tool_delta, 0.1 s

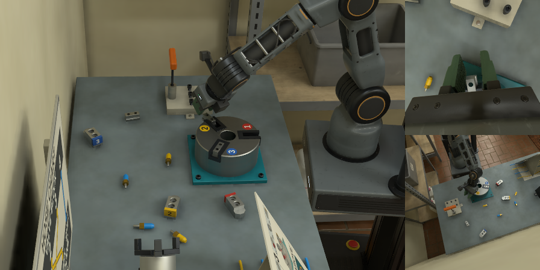R 52 1062 1449, -31 84 44, 82 0 58, 26. Base. Camera 1162, 3 63 78, 100 -5 0

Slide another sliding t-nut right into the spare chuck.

R495508497 B500500500
